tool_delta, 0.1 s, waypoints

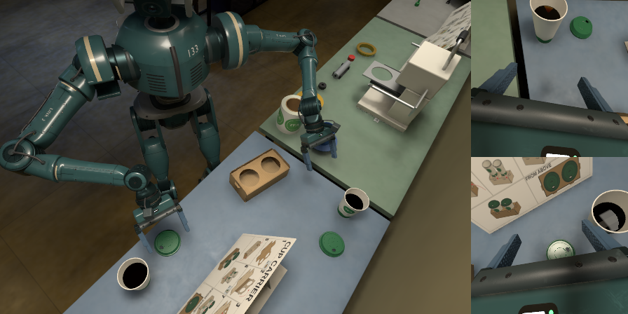R -149 844 257, 36 74 -56, -84 0 -54, 110. L 376 852 557, 34 74 -59, -87 -1 -50, 110. Base. Camera 1769, 5 83 55, 100 -6 0

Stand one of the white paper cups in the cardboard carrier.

R510572505502497498500 L520495515499505501500 B500500500
